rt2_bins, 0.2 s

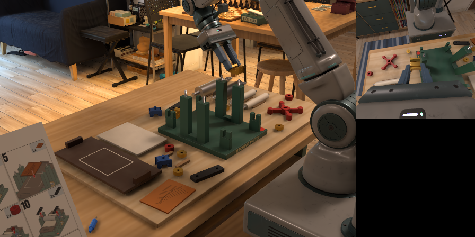R 452 -115 189, -68 6 -73, 9 100 0, 27. Base. Camera -299 935 615, 62 -66 -42, -74 -67 -2

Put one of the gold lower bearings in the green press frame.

0 125 147 123 129 129 139 254 128 128 128
